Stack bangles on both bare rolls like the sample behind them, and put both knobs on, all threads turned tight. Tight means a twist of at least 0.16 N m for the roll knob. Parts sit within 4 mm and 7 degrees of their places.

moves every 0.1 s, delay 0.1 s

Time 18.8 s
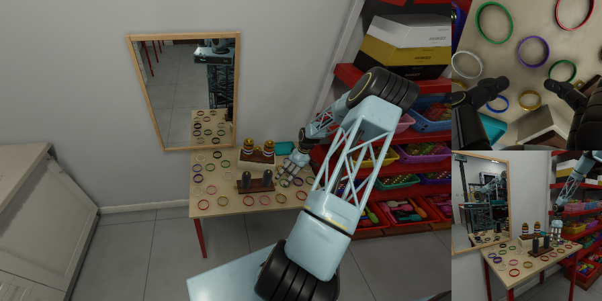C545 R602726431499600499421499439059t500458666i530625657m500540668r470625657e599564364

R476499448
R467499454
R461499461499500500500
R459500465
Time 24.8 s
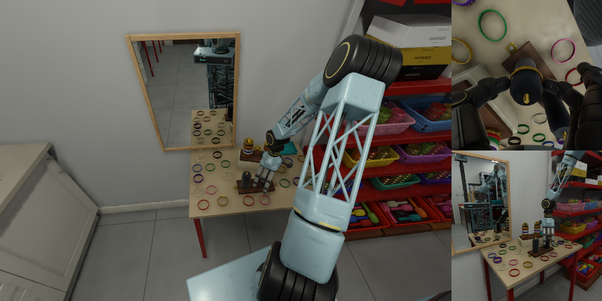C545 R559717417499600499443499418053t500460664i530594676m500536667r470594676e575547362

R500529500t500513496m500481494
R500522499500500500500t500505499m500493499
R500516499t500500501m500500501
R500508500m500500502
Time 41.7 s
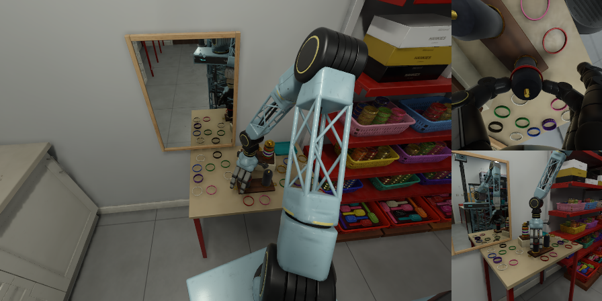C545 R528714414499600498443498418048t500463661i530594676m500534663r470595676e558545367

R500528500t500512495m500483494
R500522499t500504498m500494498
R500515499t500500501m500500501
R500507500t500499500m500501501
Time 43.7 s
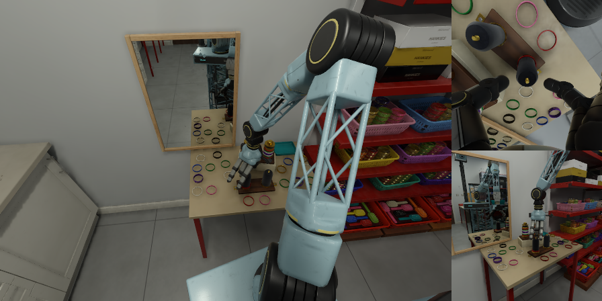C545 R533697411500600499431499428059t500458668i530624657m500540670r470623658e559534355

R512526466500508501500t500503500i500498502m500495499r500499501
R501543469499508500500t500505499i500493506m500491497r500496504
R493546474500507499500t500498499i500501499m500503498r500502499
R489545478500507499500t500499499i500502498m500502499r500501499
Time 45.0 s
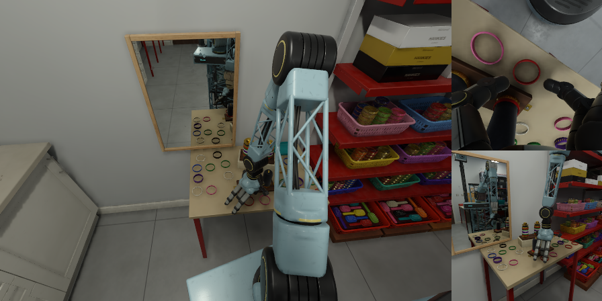C545 R532726392499600499418498443058t500458666i530625657m500539667r470624657e544545369

R499508500
R499517500
R499521500
R500519500
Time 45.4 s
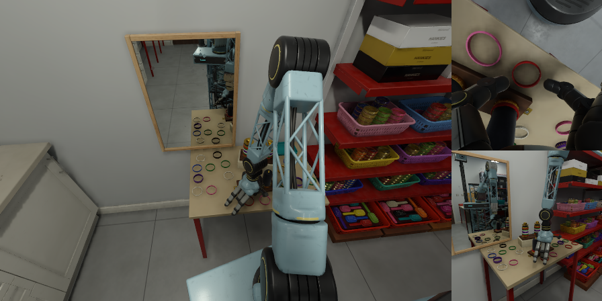C545 R531731392499600499418498443058t500458666i530625656m500539667r470624657e542550373

R501514499
R500509499
R500504500
Rt500500499
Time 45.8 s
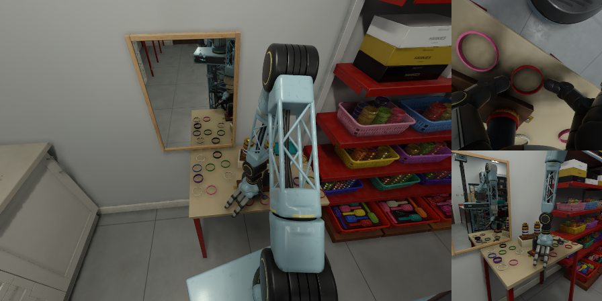C545 R531735392499600499418499443057t500459665i530625656m500539667r470624657e539553375

hold
Rt500501498m500498497
Rt500505494m500495493
hold
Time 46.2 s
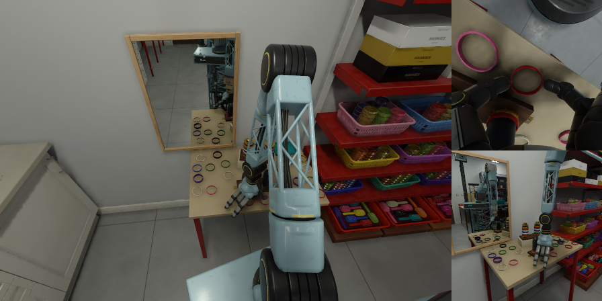C545 R532736392499600499418499443054t500460662i530625656m500537664r470624657e538553376

Rt500503497m500500501
Rt500500504i500498502m500496502r500498502
Ri500497503r500496504
Rt500501503i500497503m500494498r500495505
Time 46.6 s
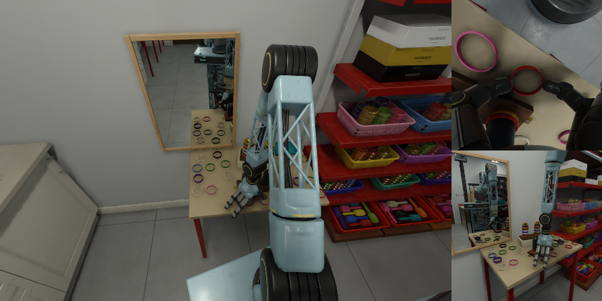C545 R531736392499600499418498443050t500462661i530623658m500536664r470623658e539553376

R500500500t500502500i500495504m500495497r500494505
R500500500i500494505r500498502
R500498500
R500496500t500502498m500496498r500499500
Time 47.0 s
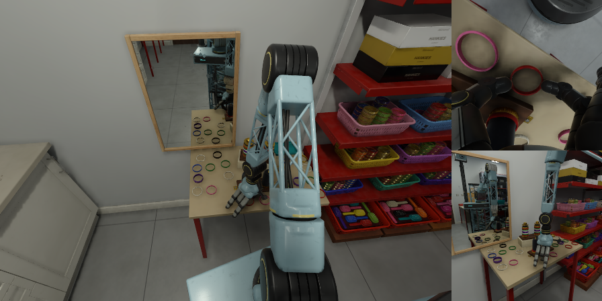C545 R531735392499600499418499443048t500463662i530618662m500534663r470619662e539553375

R500494499r500500499
R500491499t500502498i500499501r500499500
R500484500500498500500t500503499i500498501m500495498r500497502
R501475501500497500500t500504499i500497502m500494498
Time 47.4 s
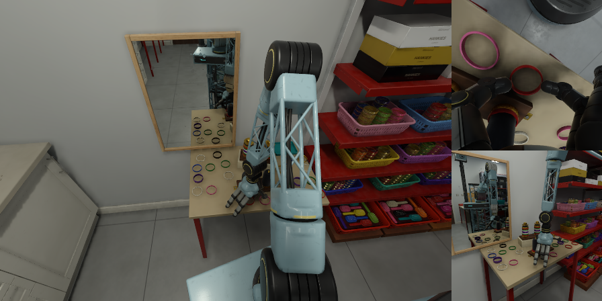C545 R531731391499600499419499442048t500463660i530616664m500534662r470618662e541549372

R503465503500495500500t500505498i500497502m500493497r500496503
R506457506500493500500i500497502r500496503e526469468
R510452511500492500500t500506498i500497502m500492497r500496503e531469464
R514452515499491501500i500497502m500491496r500496503e535473464
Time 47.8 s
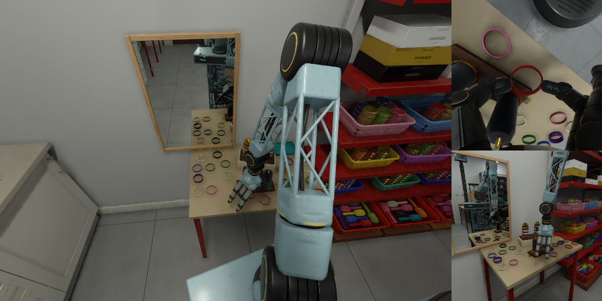C545 R533717393499600500423499436048t500463661i530613666m500534662r470613666e548540364

R521455521499491501500t500507497i500497502m500490496r500497502e538480467
R526460525500491501500t500508497i500497502m500489496r500497502e537487473
R531469530500491500500e536494481
R534477533500491500500t500509496i500497502m500487495r500497502e533502490
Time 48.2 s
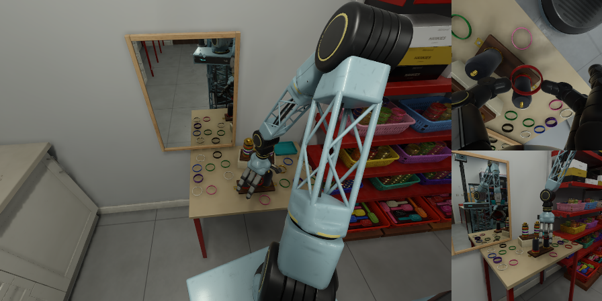C545 R542699402499600500432499426048t500463661i530609668m500534661r470610668e561531350

R535489534499492501500i500497502r500496502e530509499
R533498531500493501500t500510496i500496502m500486494r500496502e526513506
R525507523500495500500e519515510
R516512515500497499500t500511496i500497502m500484494r500498502
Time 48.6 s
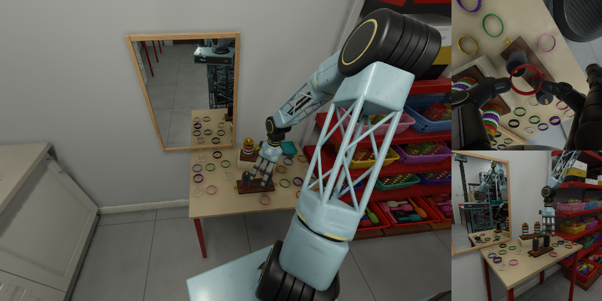C545 R556695414499600499441498419048t500463660i530605671m500534661r470605671e574534348

R506509507t500512495i500497502m500483493r500497502
R501503502
R500500499501500500500t500513495i500497502m500482493r500496502
Ri500497502m500481492
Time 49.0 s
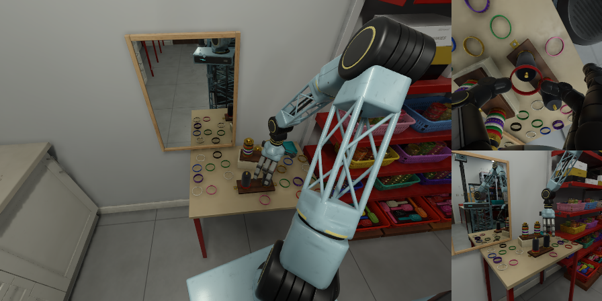C545 R558698417499600498443498418048t500463660i530603673m500534661r470602673e577537352

Rt500514494i500497502m500480492r500497502
hold
R499504500t500515494i500498501m500479491r500496502
R498509501
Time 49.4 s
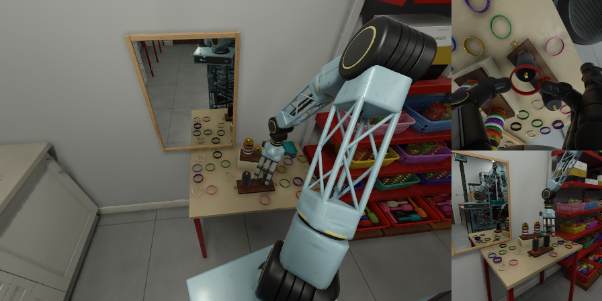C545 R559698417499600499443499418048t500463661i530600675m500534661r470600674e577537351

R499517501
R500522500i500498501m500478491r500498501
R500528499
R500532500
